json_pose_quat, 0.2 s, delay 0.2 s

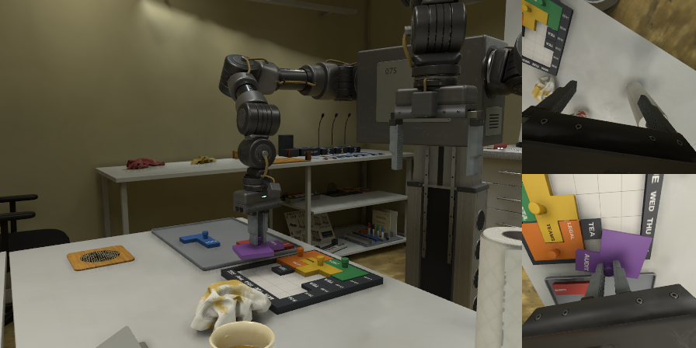R 545 -177 828, -1 0 -100, 100 -6 -1, 16. L 578 259 1040, 0 0 -100, 0 100 0, 110. Camera 1250 557 1122, -69 -71 -13, -71 70 -2
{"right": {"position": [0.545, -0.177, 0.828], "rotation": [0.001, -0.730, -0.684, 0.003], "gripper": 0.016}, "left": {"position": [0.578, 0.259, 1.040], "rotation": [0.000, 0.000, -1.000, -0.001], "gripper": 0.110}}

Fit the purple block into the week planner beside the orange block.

{"right": {"position": [0.556, -0.162, 0.826], "rotation": [0.000, -0.652, -0.759, -0.002], "gripper": 0.000}, "left": {"rotation": [0.000, 0.001, -1.000, 0.000]}}
